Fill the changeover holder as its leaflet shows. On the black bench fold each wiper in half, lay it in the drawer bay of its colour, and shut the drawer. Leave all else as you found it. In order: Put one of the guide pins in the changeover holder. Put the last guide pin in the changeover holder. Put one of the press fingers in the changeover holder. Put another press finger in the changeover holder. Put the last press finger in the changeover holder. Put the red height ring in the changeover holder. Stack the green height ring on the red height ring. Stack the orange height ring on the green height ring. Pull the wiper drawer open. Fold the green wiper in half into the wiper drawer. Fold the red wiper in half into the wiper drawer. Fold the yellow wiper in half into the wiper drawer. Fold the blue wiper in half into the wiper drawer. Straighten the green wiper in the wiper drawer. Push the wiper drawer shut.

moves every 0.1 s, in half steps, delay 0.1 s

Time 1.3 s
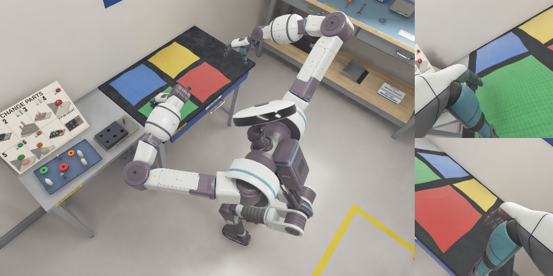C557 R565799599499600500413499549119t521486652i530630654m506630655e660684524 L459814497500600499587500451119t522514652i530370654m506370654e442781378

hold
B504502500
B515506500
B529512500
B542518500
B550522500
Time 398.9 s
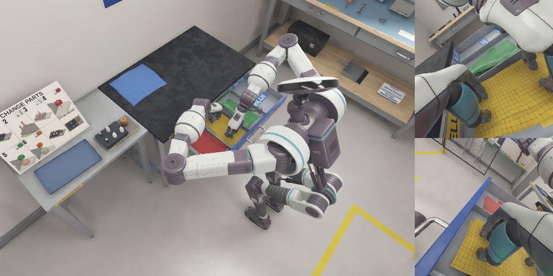C557 R563853487500600500434500425027t521534653i530581655m506582654e643770599 L534853512500600500434500425027t521465653i529419654m506418654e481784389

Rt500499500i500501500
hold
hold
R500496500t500497500i500504500m500503500 L500496500t500505501i500496500m500496500
R500490500t500493500i500508500m500508499 L498490500t501509500i499493500m500493500
R500484500t500489500i500510500m500510500 L498486500t500512500i499490500m500490500
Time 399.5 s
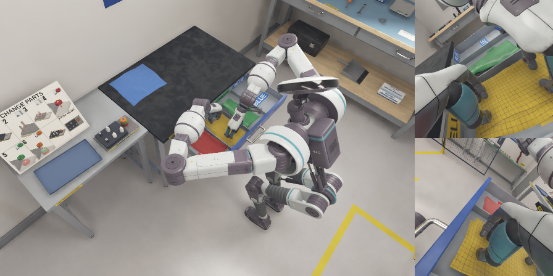C557 R563852486500600500434500425031t522532653i530584654m506583655e642770599 L534852512500600500434500425032t521469653i530416654m506416654e481784388

R500484500t500489500i500510500m500511500 L500484500t500510500i500489500m500489500
R500484500t500491500i500508500m500509500 L500482500t500510500i500489500m500489500
R500484502t500495500 L500482500t500510500i500489500m500489500
R500482502m500502500 L498482498t500511500i500489500m500489500
R500482500 L498482498t500511500i500489500m500488500
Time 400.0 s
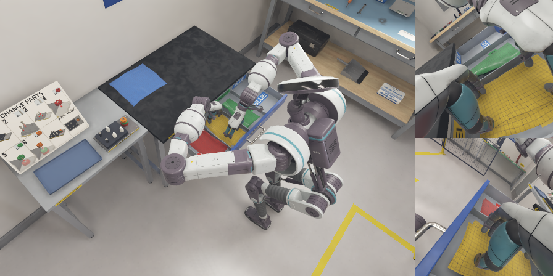C557 R563848487500600500434500425057t521520653i530596654m506597654e643768599 L533848512500600500434500425065t521485653i530400654m506400654e481782388

R500480500 L498480498t500511500i500489500m500488500
R502478500 L500478498t500512500i500489500m500488500
R502478500e502478500 L498476498t500512500i500489500m500489500
R502478500 L498476498t500512500i500490500m500489500
R500474502 L496474496t500511499i500492501m500489500e498482494
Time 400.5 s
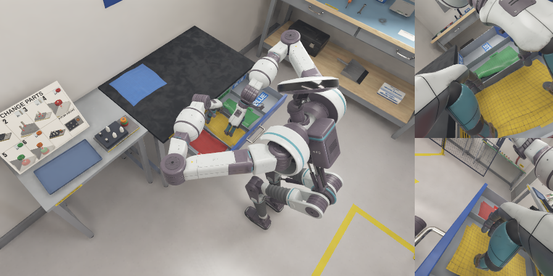C557 R563842487500600500434500425057t521519653i530596654m506597654e644764599 L533842511500600500434500425101t521503653i530382655m506382655e481780387

R500472502 L496470496t500509498i500490499m500490500
R502468506 L492462494
R502464508 L488458491
R504460510 L484452489
R504458510e518468501 L480450489
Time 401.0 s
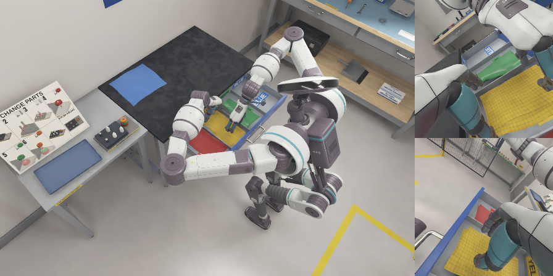C557 R563834488500600500434500425057t521519653i530596654m506597654e646758599 L531833509500600500434500425119t521513652i530371654m506370655e481776385

R503458514500500500500e524468501 L478450489e501474482
R503456516e526470501 L475450487500500500500
R505456518e528476501 L472452489
R505458518e528478501 L472462491
R505466520e528484501 L470474495
